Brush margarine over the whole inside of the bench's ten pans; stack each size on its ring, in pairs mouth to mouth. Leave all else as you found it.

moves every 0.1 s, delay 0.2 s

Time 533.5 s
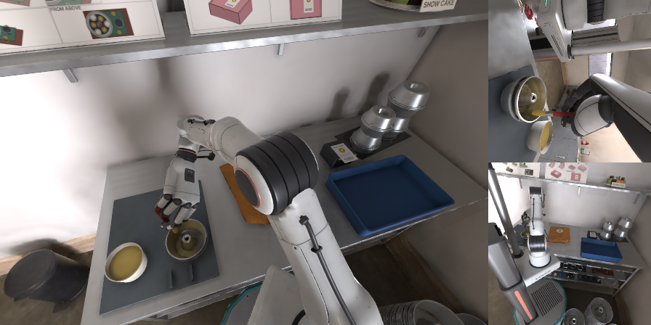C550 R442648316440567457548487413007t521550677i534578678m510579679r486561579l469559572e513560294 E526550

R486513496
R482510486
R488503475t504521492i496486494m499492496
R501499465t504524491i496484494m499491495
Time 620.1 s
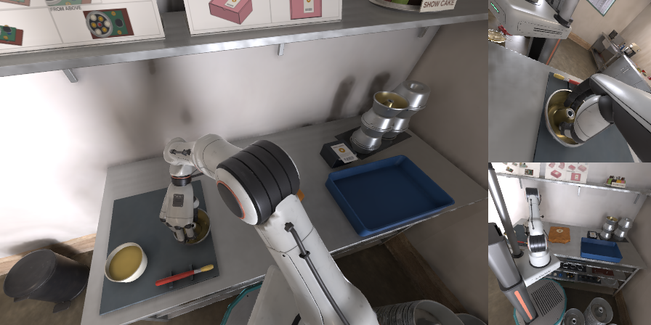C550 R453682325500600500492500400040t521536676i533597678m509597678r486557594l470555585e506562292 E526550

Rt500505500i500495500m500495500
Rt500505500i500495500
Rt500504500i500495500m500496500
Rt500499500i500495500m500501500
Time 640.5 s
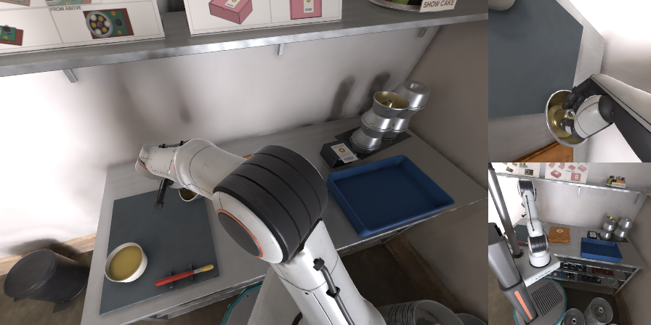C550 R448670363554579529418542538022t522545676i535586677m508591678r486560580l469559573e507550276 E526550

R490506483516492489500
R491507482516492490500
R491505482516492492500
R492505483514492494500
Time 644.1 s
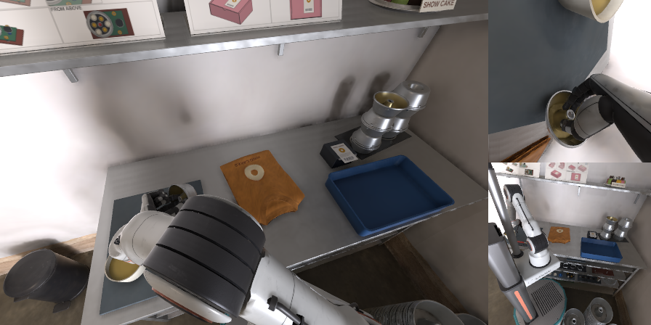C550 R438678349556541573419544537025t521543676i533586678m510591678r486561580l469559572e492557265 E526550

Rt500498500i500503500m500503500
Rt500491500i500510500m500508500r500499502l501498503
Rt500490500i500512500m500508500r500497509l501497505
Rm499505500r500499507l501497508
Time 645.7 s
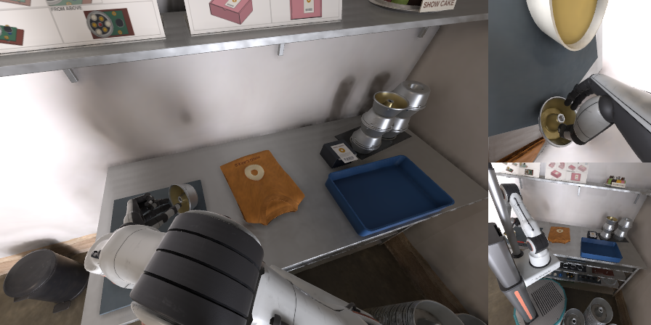C550 R429671339555541573418544537048t521531676i533601678m509601678r486557593l470556584e491555260 E526550

hold
hold
R494491492t500494500i501506500m500506500
R490483485499501500500t500489500i501512500m500512500
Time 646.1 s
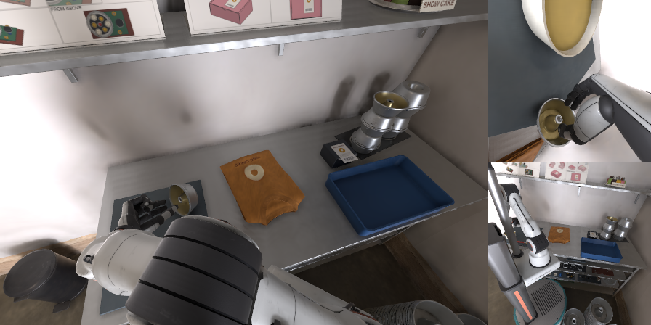C550 R428671338556541573419544537048t521531676i533601678m509601678r486557594l470556584e491555259 E526550

R501478482494504501500t500484500i500516500m500516500
R521480484487508502500t500483500i500517500m500517500
R534481484481511505500t500482500i500517500m500517500
R541484484478514506500t500482500i500517500m500517500
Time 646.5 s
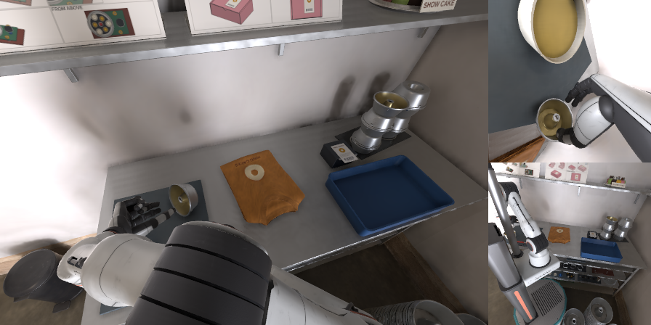C550 R427666333557543570419546538071t521521677i534613678m509613678r486557594l470556584e493553256 E526550

R543485483478515507500t500483500i500516500m500517500
R543486482477516508500t500485500i499510501m500515500
R544488483477517507500t500490500
R544491486477518506500i500505500
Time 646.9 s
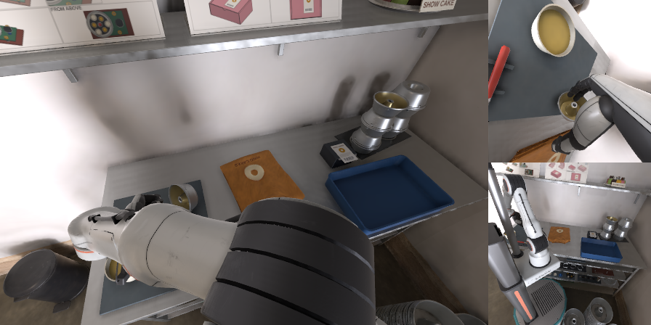C550 R445659323562568539422550538122t521495677i534638678m509638678r486557594l470556584e509542256 E526550

R543495492477520504500
R542497499477520504500
R538499508477519505500
R535500516478519506500
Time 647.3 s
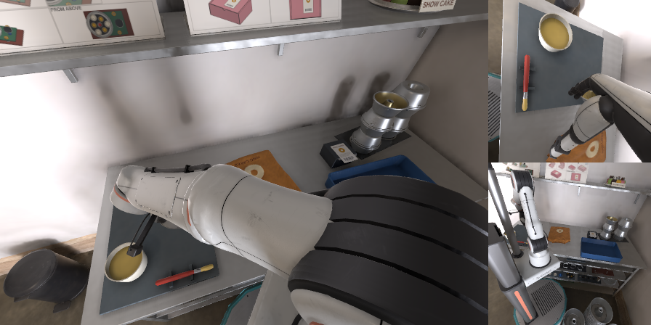C550 R463657315560580498427556540135t521488676i534645678m509645678r486557594l470556584e523536256 E526550

R531501528480519510500
R527501538482518514500
R521501547486517517500
R514502552490517520500
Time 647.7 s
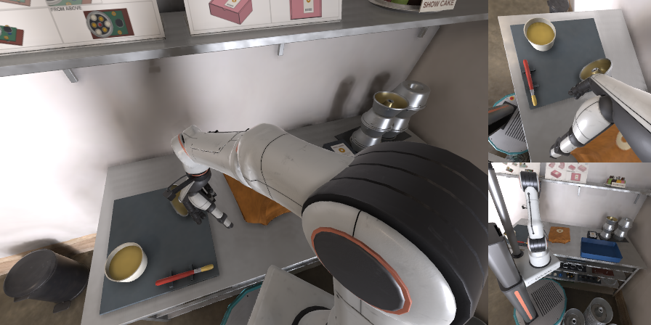C550 R476657322544580459430559540136t521488676i534645678m509645678r486557594l470556584e528537265 E526550

R507503552494516523500
R501505550496515524500
R492507546496515524500
R483509541496514525500
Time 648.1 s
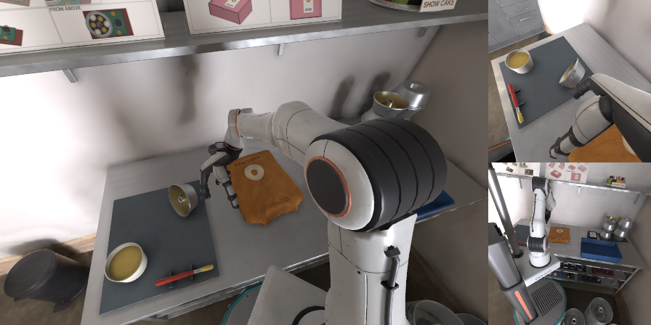C550 R478658343506581441424542550136t521488676i534645678m509645678r486557594l470556584e533543281 E526550

R475510534496513525500
R471512529495513524500
R470512522495513522500
R474511516496511519500
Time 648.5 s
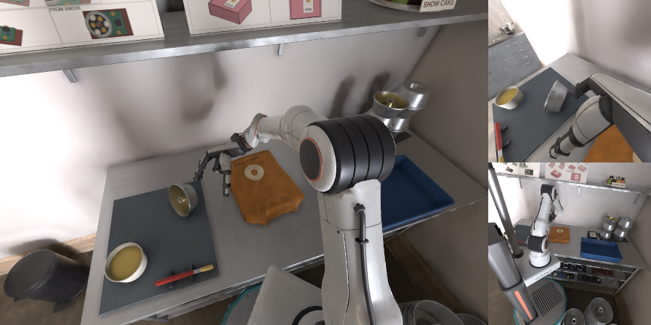C550 R468662360466571438424518562136t521488676i534645678m509645678r486557594l470556584e536553297 E526550

R480508511496509514500
R486506507497507510500
R492502502
hold
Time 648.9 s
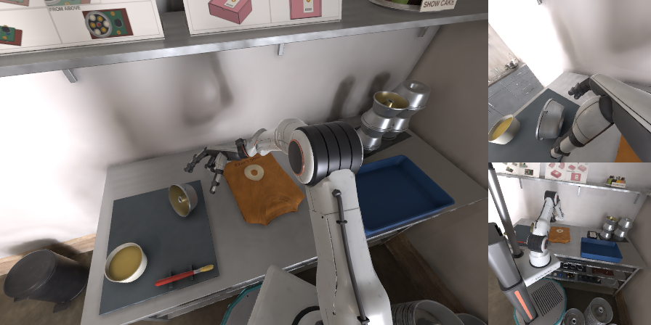C550 R458665368444556440429505570136t521488676i534645678m509645678r486557594l470556584e535565308 E526550

hold
hold
hold
hold
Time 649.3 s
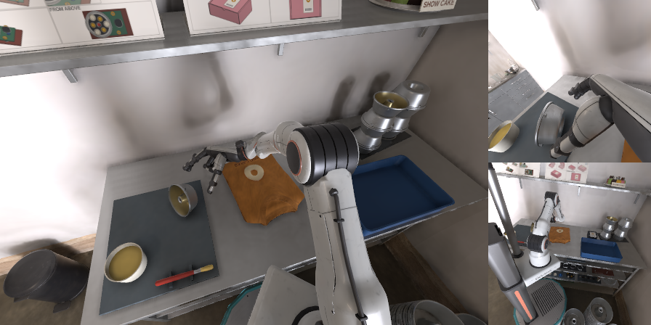C550 R456666369439553441431502573136t521488676i534645678m509645678r486557594l470556584e535566309 E526550

hold
R499499497
hold
R499499497
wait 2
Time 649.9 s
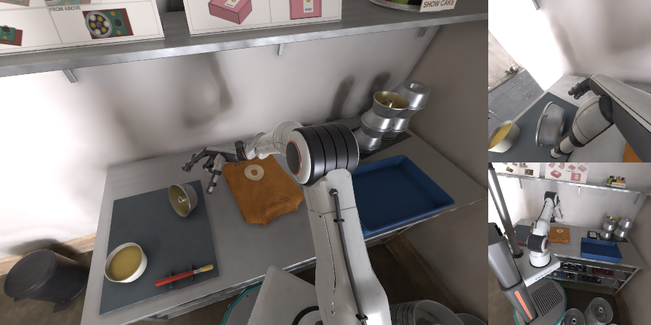C550 R455666368439553441431503573136t521488676i534645678m509645678r486557594l470556584e535566309 E526550

hold
R496506495
R490514490500499500500
R485520486500498500500
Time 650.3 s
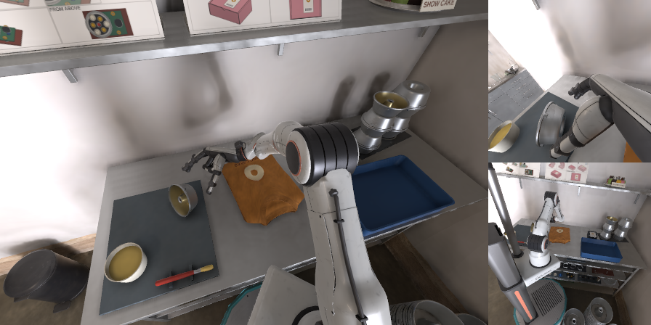C550 R455666368439553441431502573136t521488676i534645678m509645678r486557594l470556584e534566309 E526550

R484521485501498500500
R486516485
R488509486
R489506486
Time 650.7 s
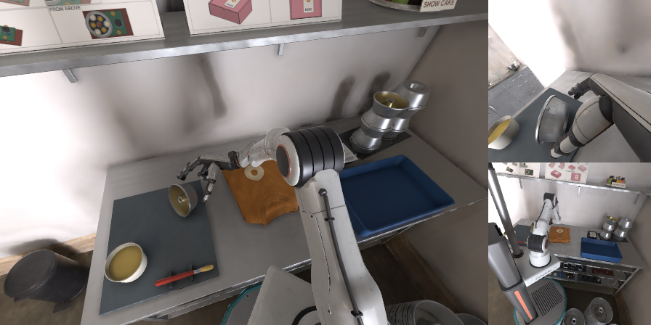C550 R449674363441553439430502571136t521488676i534645678m509645678r486557594l470556584e531569310 E526550

R489505486500500500500
R489504486
R490503488
R495501492
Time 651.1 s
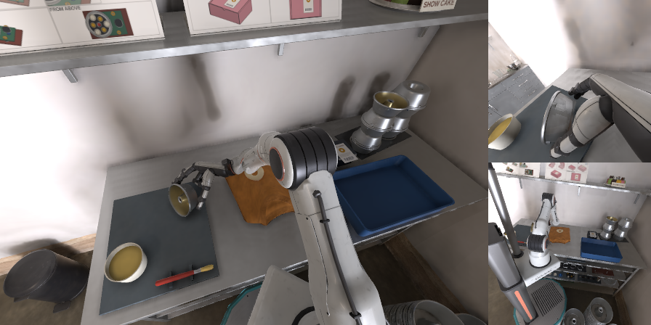C550 R443678357441553439429502571136t521488676i534645678m509645678r486557594l470556584e527570310 E526550

hold
hold
hold
hold
hold
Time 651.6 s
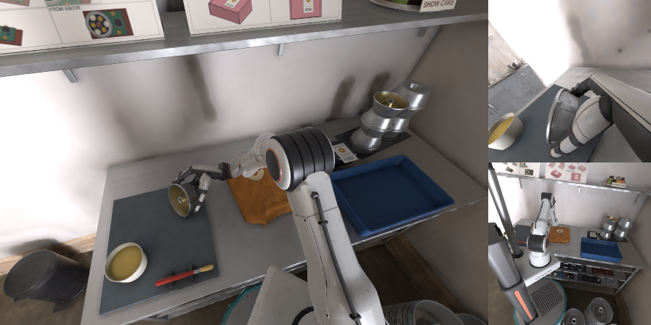C550 R441679355441553439429502571136t521488676i534645678m509645678r486557594l470556584e526569309 E526550

R500499500
hold
hold
R501499499
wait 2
R500500499501500499500
R499500500502501498500
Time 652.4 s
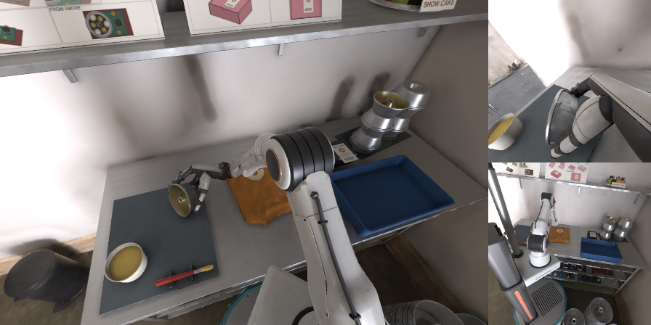C550 R441679355441553439429502571136t521488676i534645678m509645678r486557594l470556584e526569309 E526550

R499500500
hold
hold
hold
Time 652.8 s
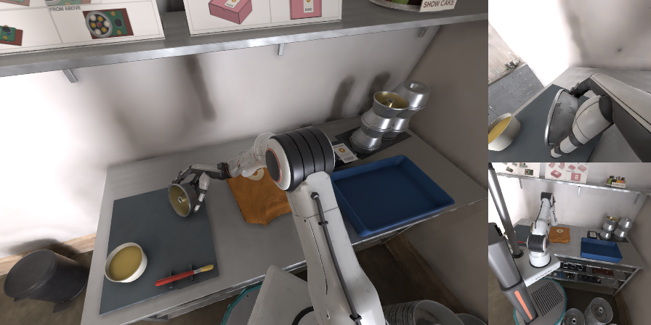C550 R441679355441555441430502571136t521488676i534645678m509645678r486557594l470556584e526569308 E526550

Rt500507501i500497500m500496500
hold
Rt500506500i500497499m500495500
Rt500504500i500497500m500495500
Rt500503500i500496500m500495500
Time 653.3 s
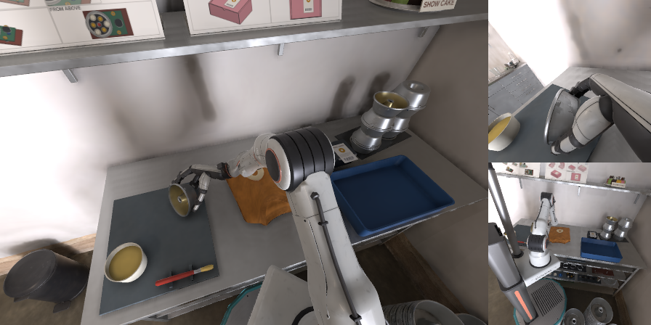C550 R441679355441555441430502571127t521493677i534642679m509642678r486557594l470556584e526569308 E526550

Rt500499500i500495500m500495500
Rt500499500m500495500
Ri500496500m500495500
Ri500495500m500495500
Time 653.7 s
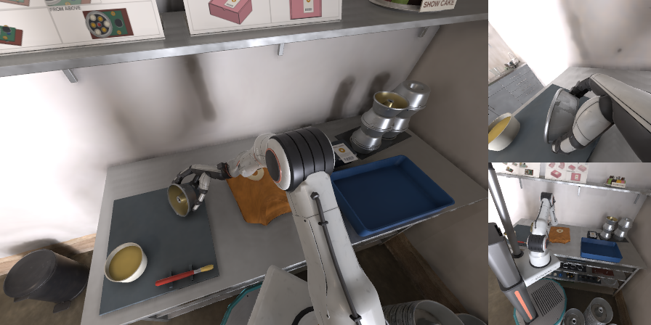C550 R441679355441555441430502571119t521496677i533637678m509636678r486557594l470556584e526569308 E526550

Rm500495500
Ri500496500m500495500
Ri500501500m500495500
Rm500495500
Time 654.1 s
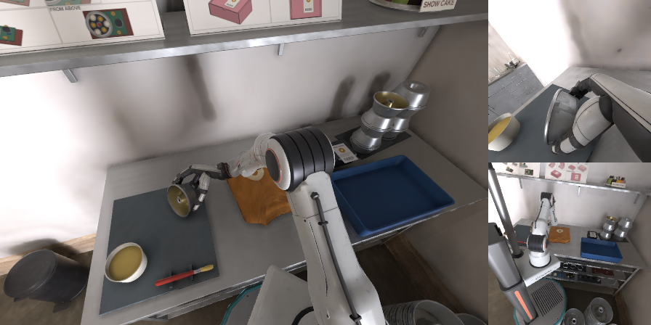C550 R441679356441555441430502571114t521495677i533631678m509628678r486557594l470556584e526569308 E526550

Rt500506501i500497500m500498500
Rt500519502i500490500m500493499r500500497l500500497
Rt501531502i499485501m500487498r500500496l501500496
Rt501534501i499484501m500485498r500500496
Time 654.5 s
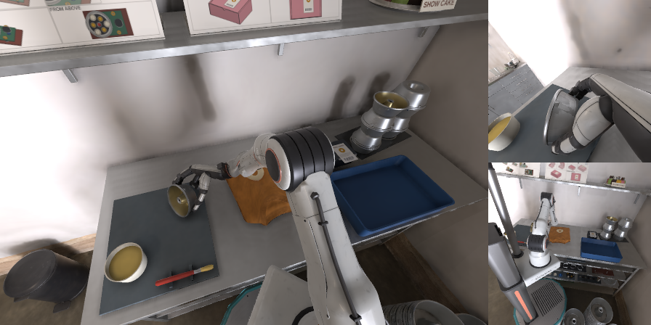C550 R441679355441555441430502571111t521495677i533630678m508626678r486557594l470556584e526569308 E526550

Rt502534501i499483501m500484498r500500496l501501496
Rr500500496
Ri499483500r500501496l501501497
Rr500501496l500501497
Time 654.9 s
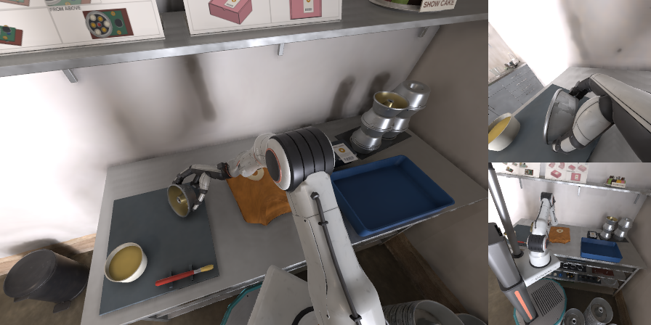C550 R441679356441555441430502571108t521498677i533629678m509625678r486557588l470557579e526569308 E526550

hold
Rr499501496l500501497
hold
Rr499501497l500501497
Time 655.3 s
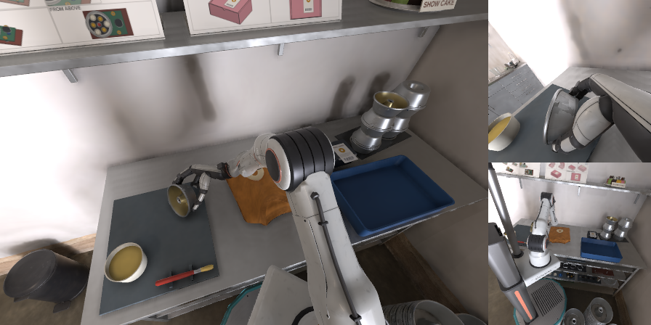C550 R441679355441555441430502571108t521498677i533629678m509625678r486558584l470558576e526569308 E526550

hold
Rr500502498l500501499
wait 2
R501496499
R501492499
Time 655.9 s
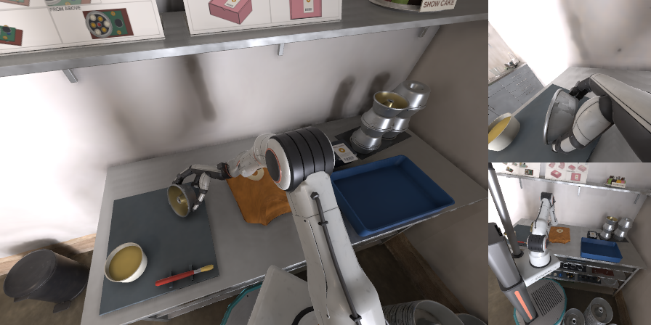C550 R441679355441555441430502571108t521498677i533629678m509625678r486560579l469560572e526569308 E526550

R501488499
R500488499
R500492499
hold
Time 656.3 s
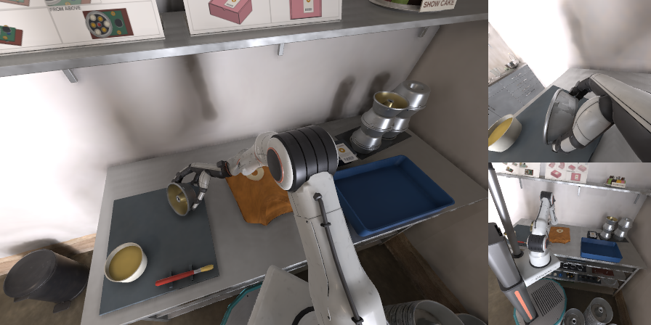C550 R441676356441555441430502572108t521498677i533629678m509625678r486560579l469560572e526567307 E526550

hold
hold
R500488497500498499500
R499479495502496496500
R496482491506493490500
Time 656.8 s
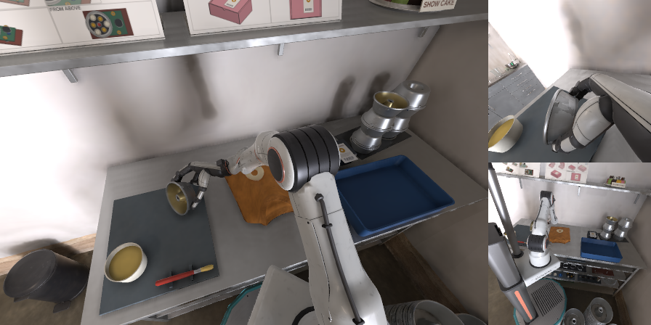C550 R441675356441555441430502571108t521498677i533629678m509625678r486560579l469560572e526566306 E526550

R495491488509490484500
R496494489512489481500
R499493494516489479500
R502491499518490479500
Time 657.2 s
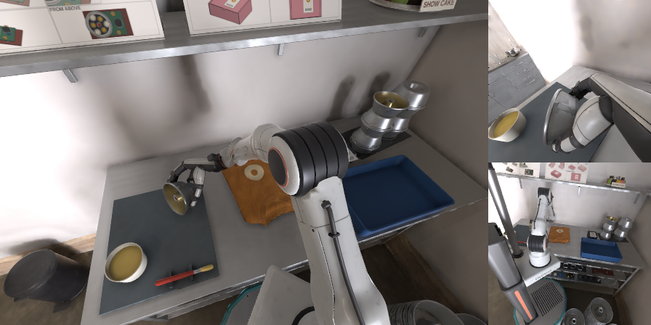C550 R440670352456567440424508565108t521498677i533629678m509625678r486560579l469560572e525559300 E526550

R505490503519491479500
R509489508521492480500
R512487512522493481500
R518485515523494482500
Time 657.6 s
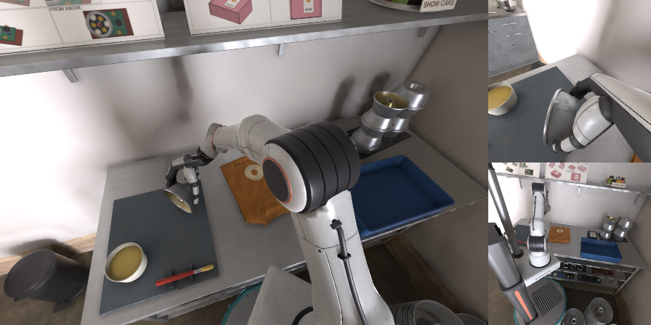C550 R442668353488589455420518557108t521498677i533629678m509625678r486560579l469560572e522552290 E526550

R524484517523495483500
R532483521522495485500
R539481524521495486500
R547481526519497487500
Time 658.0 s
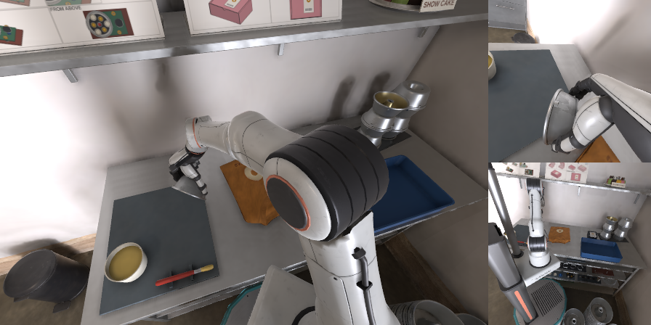C550 R451663361516598487420521557108t521498677i533629678m509625678r486560579l469560572e522545279 E526550

R552481526516498488500
R557481526514499490500
R559481525511501491500
R559482523509502492500
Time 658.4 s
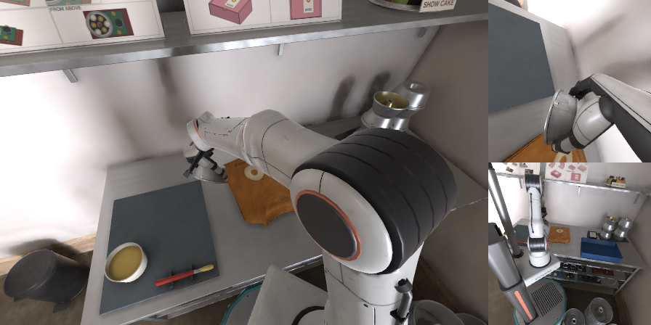C550 R471654374533593515421519559108t521498677i533629678m509625678r486560579l469560572e528539272 E526550

R560482523508503492500
R560482521507504492500
R561481521506505493500
R561481520506506494500
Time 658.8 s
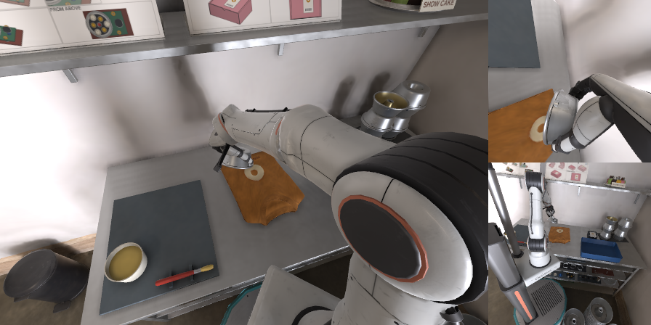C550 R496646385543586527425518563108t521498677i533629678m509625678r486560579l469560572e536536267 E526550

R562479519506506494500
R562479518505507494500
R560479518505507495500
R560479518505507495500
